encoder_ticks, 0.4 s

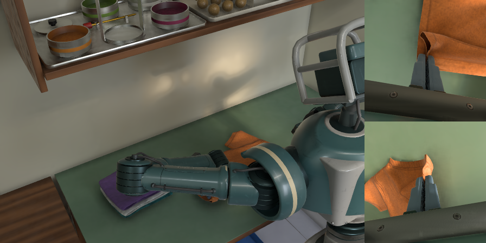R joints 95 57 -125 140 -132 69 5, 334 -206 69, 31 0 -95, -95 2 -31, 3. L joints 95 56 -125 139 -132 63 92, 338 187 69, 31 -8 -95, -6 -100 6, 3. Torso joints 406. Base. Camera -451 717 1075, 70 -39 -59, -51 -86 -4
3124,2697,629,3636,542,2827,2101,3,3134,2681,622,3624,549,2768,3093,3,406,0,0,2048

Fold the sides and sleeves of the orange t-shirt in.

3062,2695,604,3646,494,2824,2133,0,3046,2689,630,3638,502,2785,3111,3,408,0,0,2048
